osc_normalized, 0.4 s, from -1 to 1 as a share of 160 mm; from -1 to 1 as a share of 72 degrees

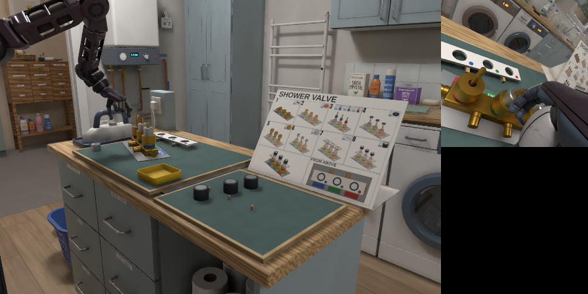R 242 -494 145, -1 0 -100, -18 -98 0, 46, tips 13 10 104, 20 69 105, 6 69 105, -8 34 56, -18 33 50. Base. Camera -1066 -524 372, 93 -26 -27, -27 -96 0

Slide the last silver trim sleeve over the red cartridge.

[0.069, 0.410, -0.215, -0.004, 0.001, 0.164, -0.15, 0.000, 0.000, 0.000, 0.000, 0.000, 0.000, 0.000, 0.000, 0.000, 0.000, 0.000, 0.000, 0.000, 0.000, 0.000, 0.000, 0.000, 0.000]
